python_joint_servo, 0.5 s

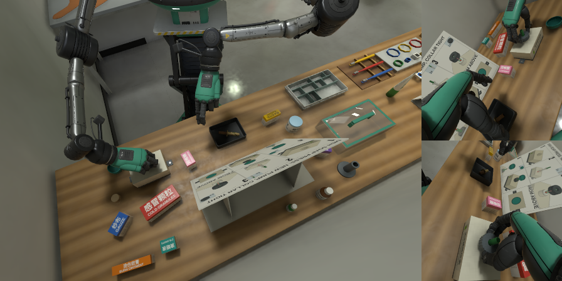R joints 50 27 -49 53 86 -78 -85, 524 -165 880, -1 -2 -100, -9 100 -2, 34, tips 15 22 124, 24 71 125, 6 70 124, -10 40 63, -21 40 56. L joints 65 46 -94 133 26 -80 82, 350 53 968, -2 1 -100, -98 19 2, 96, tips 15 13 123, 24 -106 124, 7 -106 125, -10 -40 66, -22 -39 59. Torso joints 377. Base. Camera 764 99 1517, -46 -4 -89, 0 100 -4
right.servo_j([0.874, 0.465, -0.852, 0.931, 1.510, -1.358, -1.487])
right.gripper.move(0.034)
right.move_thumb(0.015, 0.022, 0.124)
right.move_index(0.024, 0.071, 0.125)
right.move_middle(0.006, 0.070, 0.124)
right.move_ring(-0.010, 0.040, 0.063)
right.move_little(-0.021, 0.040, 0.056)
left.servo_j([1.133, 0.803, -1.633, 2.313, 0.446, -1.391, 1.429])
left.gripper.move(0.096)
left.move_thumb(0.015, 0.013, 0.123)
left.move_index(0.024, -0.106, 0.124)
left.move_middle(0.007, -0.106, 0.125)
left.move_ring(-0.010, -0.040, 0.066)
left.move_little(-0.022, -0.039, 0.059)
torso.move(0.377)
base.move(0.000, 0.000, 0.000)

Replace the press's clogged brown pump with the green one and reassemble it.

right.servo_j([0.577, 0.676, -0.781, 1.500, 0.962, -0.895, -0.202])
right.gripper.move(0.019)
right.move_thumb(0.017, 0.043, 0.119)
right.move_index(0.022, 0.059, 0.122)
right.move_middle(0.006, 0.060, 0.122)
right.move_ring(-0.010, 0.041, 0.058)
right.move_little(-0.021, 0.040, 0.053)
left.servo_j([1.134, 0.802, -1.632, 2.313, 0.447, -1.392, 1.429])
left.move_thumb(0.015, 0.012, 0.123)
left.move_index(0.024, -0.105, 0.124)
left.move_middle(0.007, -0.105, 0.125)
left.move_little(-0.021, -0.039, 0.059)
